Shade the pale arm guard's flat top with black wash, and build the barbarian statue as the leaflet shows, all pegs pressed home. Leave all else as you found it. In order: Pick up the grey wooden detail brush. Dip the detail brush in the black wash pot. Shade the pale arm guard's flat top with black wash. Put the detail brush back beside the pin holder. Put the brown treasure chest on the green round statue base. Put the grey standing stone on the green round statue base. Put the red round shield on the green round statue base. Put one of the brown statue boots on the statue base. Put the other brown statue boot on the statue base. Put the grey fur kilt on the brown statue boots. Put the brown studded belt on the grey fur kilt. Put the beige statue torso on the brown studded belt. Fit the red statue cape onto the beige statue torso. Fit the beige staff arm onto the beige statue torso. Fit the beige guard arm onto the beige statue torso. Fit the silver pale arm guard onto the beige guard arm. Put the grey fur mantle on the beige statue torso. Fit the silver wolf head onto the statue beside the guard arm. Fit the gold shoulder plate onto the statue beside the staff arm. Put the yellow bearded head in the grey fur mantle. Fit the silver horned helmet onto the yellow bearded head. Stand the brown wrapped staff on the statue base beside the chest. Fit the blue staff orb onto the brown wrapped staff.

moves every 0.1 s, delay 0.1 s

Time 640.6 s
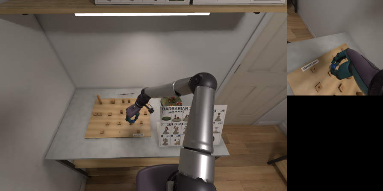C548 R488694366500600500410500455013t516534624i524562625m506562625r490542556l478542551e564586337

R546473535499511500500
R548471536500512499500
R549471537500512499500
R550471537500512499500
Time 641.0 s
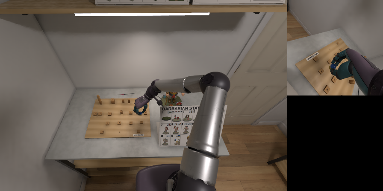C548 R505684379500600499405500469013t516534624i524562625m506562625r490542556l478542551e572582333

R550471537499512500500
R549471537499512500500
R549471538500512500500
R549471537500512499500
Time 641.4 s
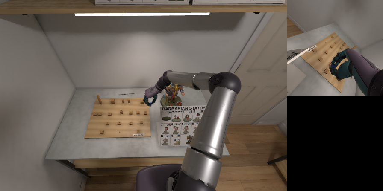C548 R521675392500600498401500483013t516534624i524562625m506562625r490542556l478542551e577581330

R549471537500512499500
R549471537500512499500
R548471537499512500500
R545473534499511500500
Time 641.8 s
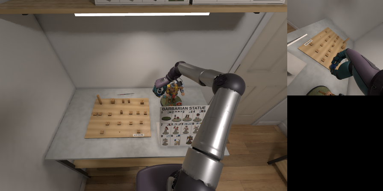C548 R537665405501600498400501497013t516534624i524562625m506562625r490542556l478542551e579582329

R539477529500510500500t500514496i499492497m500492497r500501499
R530487522500508500500t500516495i498491497m500491497
R521498515500507500500
R512509508500505499500
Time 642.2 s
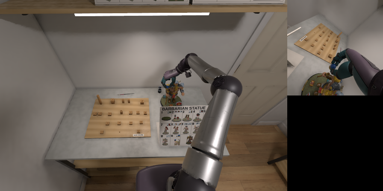C548 R548660413500600497400500506013t515534624i524561625m507562625r490543556l478542551e579587331

R505514504500503499500t501517494m499491496
R501513500
R500509499
hold
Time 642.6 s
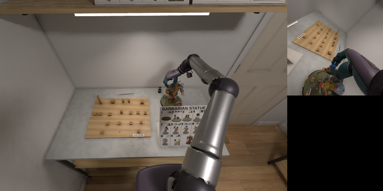C548 R550664415500600497401501510013t515534624i523561625m506561625r490543555l478542551e579589332

Rt501518494i499491497
hold
hold
hold
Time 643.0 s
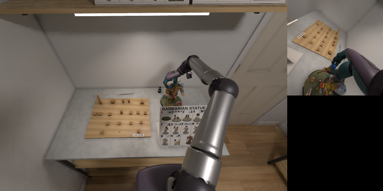C548 R550665415501600497401501510012t515534624i524561625m506561625r490543555l478542551e579590332

hold
R498499499
hold
hold
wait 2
